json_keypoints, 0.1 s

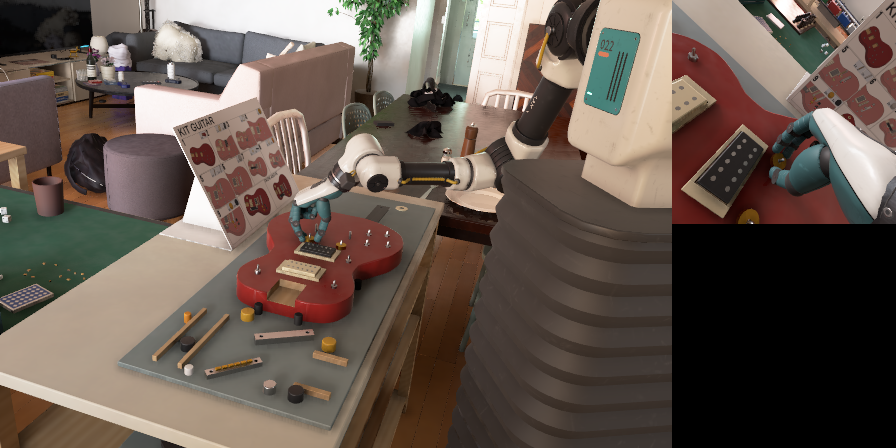R 408 -412 66, -1 -1 -100, 94 -35 0, 17, tips 15 27 125, 24 59 126, 6 60 126, -10 41 66, -21 39 60. Base. Camera 611 739 604, -20 -90 -40, -98 18 9
{"arm": {"points": [409.0, -411.5, 186.1, 390.9, -405.6, 66.2, 425.7, -418.7, 66.0], "thumb": [14.9, 27.3, 124.6], "index": [24.2, 58.9, 125.8], "middle": [6.2, 60.2, 125.9], "ring": [-9.8, 40.7, 65.6], "little": [-20.9, 39.3, 59.8]}, "base": [0.0, 0.0, 0.000]}

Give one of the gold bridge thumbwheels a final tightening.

{"arm": {"points": [408.7, -411.4, 184.8, 397.6, -408.0, 64.8, 418.1, -415.8, 64.7], "thumb": [14.9, 28.7, 124.0], "index": [23.3, 52.9, 125.8], "middle": [6.1, 61.1, 124.8], "little": [-20.7, 39.4, 60.0]}}
